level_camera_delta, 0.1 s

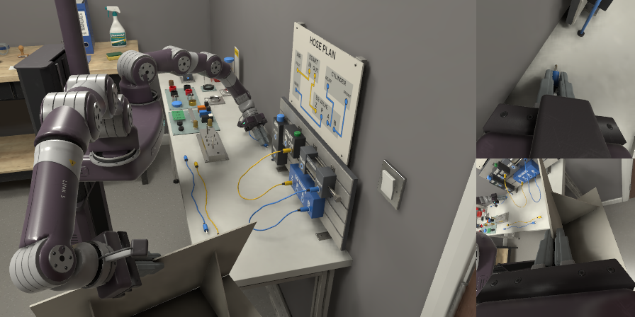R -155 538 530, 47 62 62, 38 49 -78, 7. L 112 827 1533, 42 68 -60, -83 1 -56, 13. Base. Camera 847, 0 51 86, 100 0 0

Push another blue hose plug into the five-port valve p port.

R500499500501500500493 L494492498500500500487 B500500500
